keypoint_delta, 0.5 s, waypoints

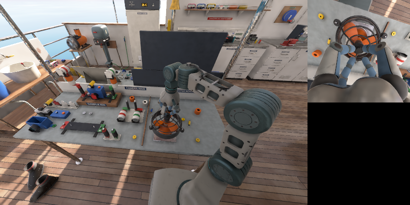R 87 484 412, 0 100 0, -81 0 59, 36, tips 0 -27 158, 27 0 158, 0 27 157, -27 0 157. Base. Head 9 45. Camera 735, 0 71 71, 100 0 0

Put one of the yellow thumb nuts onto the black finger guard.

R520491514501500495498501506t500498500i502500500m500502500r498500500 B500500500
